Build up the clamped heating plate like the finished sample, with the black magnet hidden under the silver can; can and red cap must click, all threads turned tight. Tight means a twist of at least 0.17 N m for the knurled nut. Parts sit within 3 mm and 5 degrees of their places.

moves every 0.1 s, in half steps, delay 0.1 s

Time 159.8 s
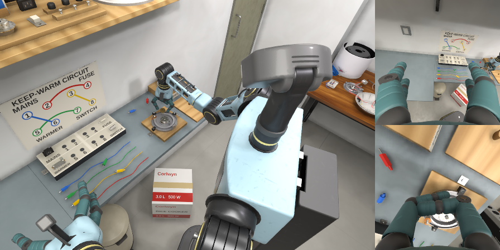C548 R487731480499600500597501476000t519512614i519483584m481527630r481473631e545685431 L448625293438546563566488574112t519566631i519434631m481434631r481566631e504667229

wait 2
R502492498t500483512i500527542m500499500r500501500
R502480500t500468516i500535546
R502456500t500469515i500540547
R505432505504498499500t500478505i500538540e502488516
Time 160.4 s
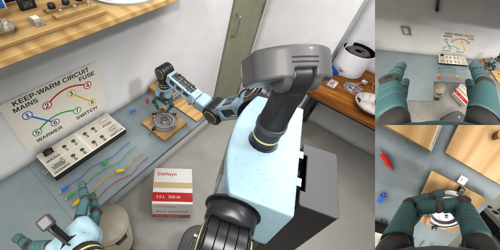C548 R487729480499600500597501476000t519489629i519487601m481525631r481475631e545685431 L448625294438546563566488574112t519566631i519434631m481434631r481566631e504667229

R523416526521492495500i500528515
R543412549542482492500i500513504
R570432577558474488500
R587458597570468490500i500503501
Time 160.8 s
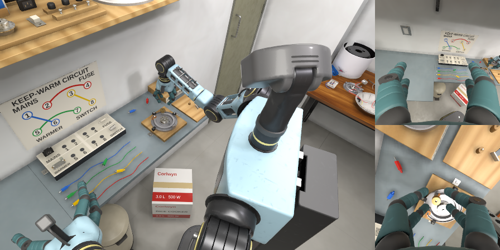C548 R491716485501599513598501481031t519475631i519522630m481525631r481475631e551684435 L448625293438546563566488574112t519566631i519434631m481434631r481566631e504667229

R601478612576466491500
R606490616579466495500e650510510
R608500617581466498500
R607512615581464502500
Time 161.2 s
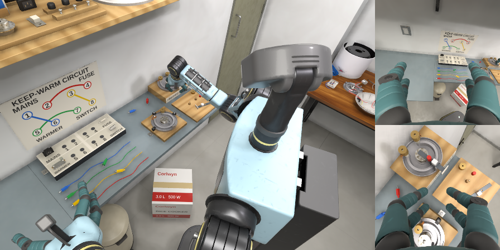C548 R506713504499585552600501499033t519475631i519524631m481525631r481475631e573686437 L448625294438546563566488574112t519566631i519434631m481434631r481566631e504667229

R604530608572464504500
R595548599560466507500e616490468
R576566576542470506500e578488475
R555578552524476503500e544492486
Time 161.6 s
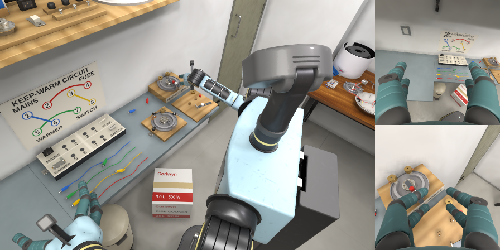C548 R521717522485560578598500518033t519475631i519524631m481525631r481475631e592685433 L448625293438546563566488574112t519566631i519434631m481434631r481566631e504666229

R532578529510484501500
R518570513
R508546503
hold
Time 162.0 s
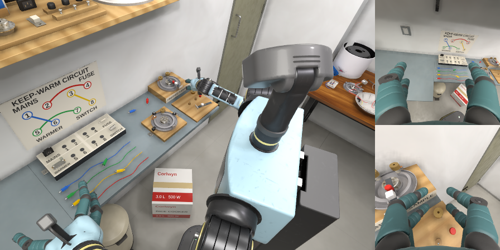C548 R526729527477555581596499527033t519475631i519524631m481525631r481475631e593686431 L448625294438546563566488574112t519566631i519434631m481434631r481566631e504666229

hold
hold
hold
R502514498500500502500
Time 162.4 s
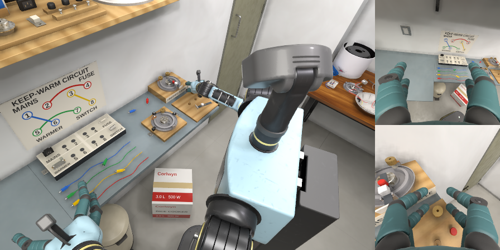C548 R526731527477555581596500527033t519475631i519524631m481525631r481475631e593686431 L448625294438546563566488574112t519566631i519434631m481434631r481566631e504666229

R502526498500498502500
R502534498
R502532498
hold
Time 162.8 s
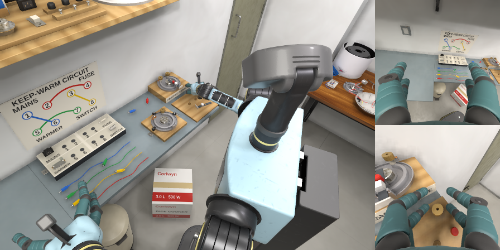C548 R527735527476555580596500528033t519475631i519524631m481525631r481475631e592687430 L448625294438546563566488574112t519566631i519434631m481434631r481566631e504666229

hold
R502504498
hold
hold
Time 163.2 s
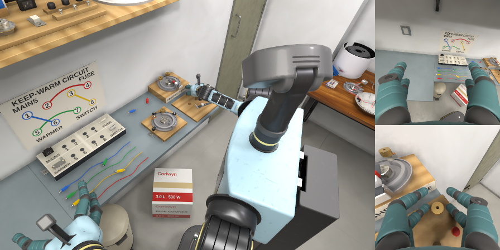C548 R527737527476555580596500528033t519475631i519524631m481525631r481475631e591688429 L448625294438546563566488574112t519566631i519434631m481434631r481566631e504666229

hold
Rm500498501r500502501
Rm500494499r500505499
Rr500506499
Rm500494498r500506498
Rm500494498r500505499
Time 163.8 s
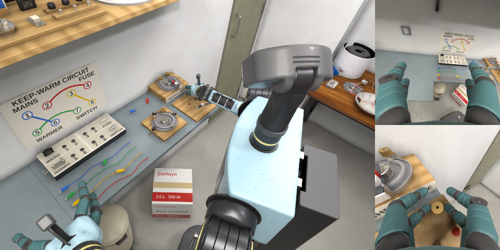C548 R527737527476555580596500528033t519475631i519524631m481520630r481480630e591688429 L448625294438546563566488574112t519566631i519434631m481434631r481566631e504666229

Rm500495499r500504499
Rr500504500
hold
hold
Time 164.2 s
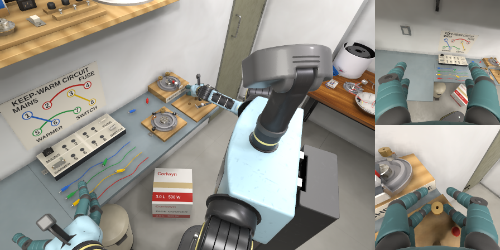C548 R527737527476555580596500528033t519475631i519524631m481518630r481481631e591688429 L448625294438546563566488574112t519566631i519434631m481434631r481566631e504666229

R502490498
R502480498
R502454498e521484511
R499426496e530476516
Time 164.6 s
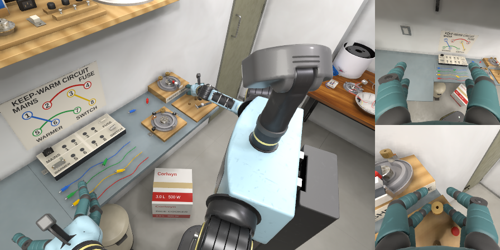C548 R527734527476555580596500528033t519475631i519524631m481518630r481481631e592687430 L448625294438546563566488574112t519566631i519434631m481434631r481566631e504666229

R488396484500490500500e545462523
R471382463500480500500e553456522
R445392431500470500500e546460515
R421412404500466500500e533472509
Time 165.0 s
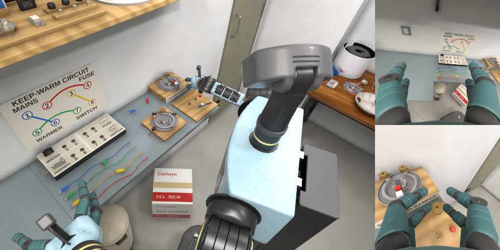C548 R523718522470555578593500536033t519475631i519524631m481518630r481481631e600681433 L448625294438546563566488574112t519566631i519434631m481434631r481566631e504666229

R406438385500464500500e516486504
R397458376500462500500e502498502
R393476371500462502500e492506501
R392488369500462502500e482510501
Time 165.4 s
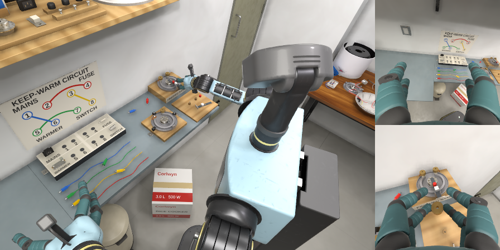C548 R507710504455555571585500553033t519475631i519524631m481518630r481481631e601680433 L448625294438546563566488574112t519566631i519434631m481434631r481566631e504666229

R394502369500462502500e471516502
R394512369500462500500e464520501
R397524372500462500500e458524496
R400532378500464502500e455526491
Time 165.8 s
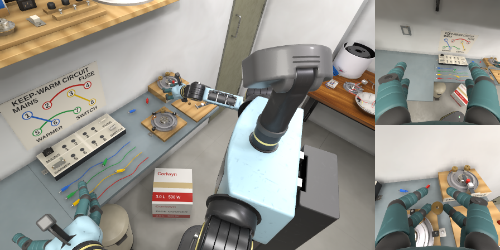C548 R489711483442555561572500569033t519475631i519524631m481518630r481481631e596683433 L448625294438546563566488574112t519566631i519434631m481434631r481566631e504666229

R415544393498468502500e455528487
R428550413498472502500e462526486
R452556439e470524482
R473554464
